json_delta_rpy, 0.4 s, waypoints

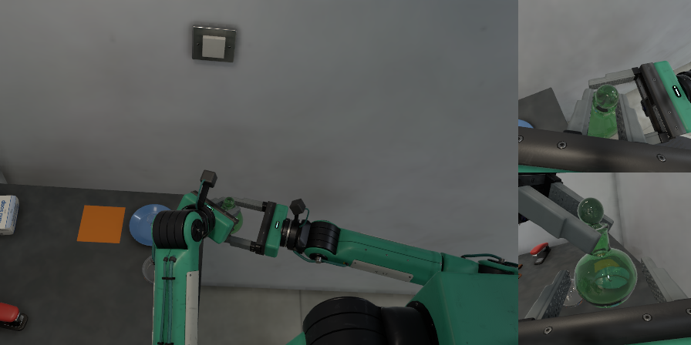R 462 391 151, 24 97 -8, 97 -25 0, 86. L 462 398 202, 63 -45 -63, -58 -81 0, 27. Camera -119 445 1168, 57 -10 -82, 0 -99 12

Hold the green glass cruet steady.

{"right": {"position": {"x": 0.6, "y": 2.5, "z": -1.0}, "rotation": {"roll": -0.1, "pitch": 0.0, "yaw": 0.0}, "grip": 0.57}, "left": {"position": {"x": -0.4, "y": -0.6, "z": 0.5}, "grip": 0.00}}
